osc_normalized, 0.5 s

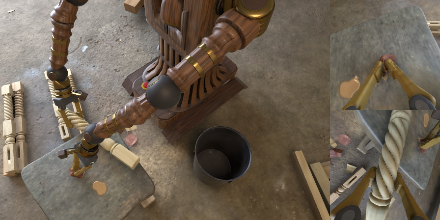R 590 -38 350, 25 51 -82, 85 28 43, 41. L 681 147 348, 62 2 -79, 3 -100 0, 5. Camera 550 511 1266, -28 -35 -90, -79 62 0

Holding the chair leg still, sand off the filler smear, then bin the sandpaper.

[0.000, 0.000, 0.000, 0.000, 0.000, 0.000, 0.37, 0.000, 0.000, 0.000, 0.000, 0.000, 0.000, 0.86]
